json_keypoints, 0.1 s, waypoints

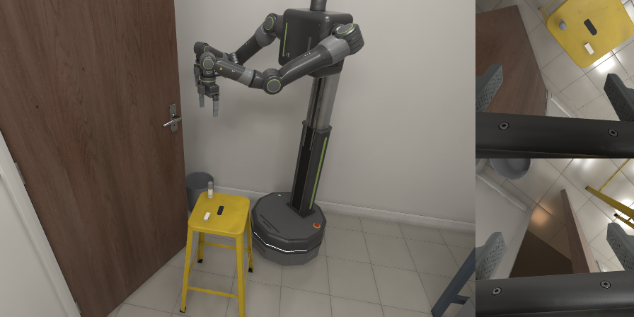R 435 -414 1108, 0 0 -100, 0 100 0, 110. L 596 -65 1138, 0 0 -100, 0 100 0, 110. Camera 1212 1014 1660, -50 -68 -53, -82 57 4
{"right": {"points": [434.8, -413.7, 1227.6, 434.7, -478.5, 1107.5, 434.7, -348.5, 1107.6]}, "left": {"points": [596.5, -65.2, 1258.2, 596.2, -0.2, 1138.3, 596.4, -130.2, 1138.2]}}

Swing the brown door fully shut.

{"right": {"points": [434.8, -413.7, 1227.6, 434.7, -458.5, 1107.5, 434.7, -368.5, 1107.6]}}
